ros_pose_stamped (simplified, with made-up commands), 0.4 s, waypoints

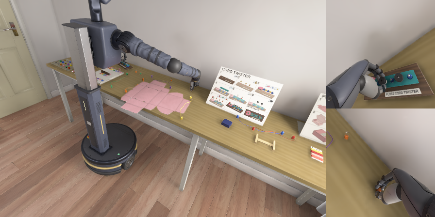R 515 -564 15, 0 0 -100, 97 26 0, 5, tips 15 36 124, 24 53 126, 6 57 125, -10 42 59, -22 40 54. L 554 268 60, 0 1 -100, -100 -1 0, 17, tips 14 -31 123, 23 -63 125, 6 -63 125, -10 -41 57, -22 -41 52. Base. Camera -760 -956 723, 72 37 -59, 51 -86 8
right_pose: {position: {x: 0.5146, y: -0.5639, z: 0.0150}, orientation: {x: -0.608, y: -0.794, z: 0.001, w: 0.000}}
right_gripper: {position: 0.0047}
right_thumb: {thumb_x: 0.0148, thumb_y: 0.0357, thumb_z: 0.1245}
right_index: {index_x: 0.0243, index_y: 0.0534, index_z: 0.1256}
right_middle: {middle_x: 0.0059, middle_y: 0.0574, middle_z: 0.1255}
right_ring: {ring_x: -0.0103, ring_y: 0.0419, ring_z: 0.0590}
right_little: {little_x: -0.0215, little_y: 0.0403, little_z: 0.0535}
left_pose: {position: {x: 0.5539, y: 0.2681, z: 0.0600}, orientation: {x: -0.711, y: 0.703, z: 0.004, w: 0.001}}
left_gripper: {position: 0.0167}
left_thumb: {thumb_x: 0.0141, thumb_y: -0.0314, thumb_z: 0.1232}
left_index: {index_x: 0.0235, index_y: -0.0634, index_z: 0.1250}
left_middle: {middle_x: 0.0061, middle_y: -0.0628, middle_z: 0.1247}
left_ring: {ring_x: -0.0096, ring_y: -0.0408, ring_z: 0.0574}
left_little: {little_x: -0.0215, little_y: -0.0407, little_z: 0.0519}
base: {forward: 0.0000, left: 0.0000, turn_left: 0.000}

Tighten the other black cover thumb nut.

right_pose: {position: {x: 0.5149, y: -0.5640, z: 0.0147}, orientation: {x: -0.608, y: -0.794, z: 0.002, w: 0.000}}
right_gripper: {position: 0.0000}
right_thumb: {thumb_x: 0.0158, thumb_y: 0.0429, thumb_z: 0.1225}
right_index: {index_x: 0.0231, index_y: 0.0505, index_z: 0.1245}
right_middle: {middle_x: 0.0057, middle_y: 0.0534, middle_z: 0.1235}
right_ring: {ring_x: -0.0096, ring_y: 0.0413, ring_z: 0.0597}
right_little: {little_x: -0.0211, little_y: 0.0402, little_z: 0.0534}
left_pose: {position: {x: 0.5530, y: 0.2703, z: 0.0558}, orientation: {x: -0.463, y: 0.886, z: 0.002, w: -0.003}}
left_gripper: {position: 0.0017}
left_thumb: {thumb_x: 0.0153, thumb_y: -0.0439, thumb_z: 0.1195}
left_index: {index_x: 0.0224, index_y: -0.0558, index_z: 0.1230}
left_middle: {middle_x: 0.0059, middle_y: -0.0556, middle_z: 0.1218}
left_ring: {ring_x: -0.0105, ring_y: -0.0433, ring_z: 0.0555}
left_little: {little_x: -0.0213, little_y: -0.0408, little_z: 0.0514}
base: {forward: -0.0001, left: 0.0000, turn_left: 0.000}
